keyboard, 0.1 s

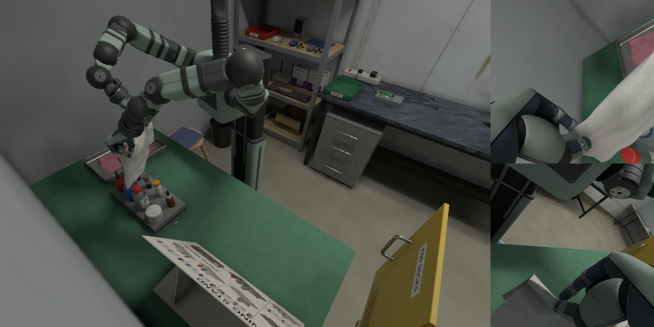R -346 512 738, 0 100 0, 100 0 -4, 0, tips 12 32 103, 14 44 104, 5 38 52, -9 36 47. L -355 514 570, 0 100 -1, 100 0 -4, 0, tips 13 -31 103, 14 -43 104, 5 -38 53, -8 -36 47. Base. Camera 801, 3 68 73, 100 -4 0

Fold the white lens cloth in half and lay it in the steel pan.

B -5 -12 -2.7
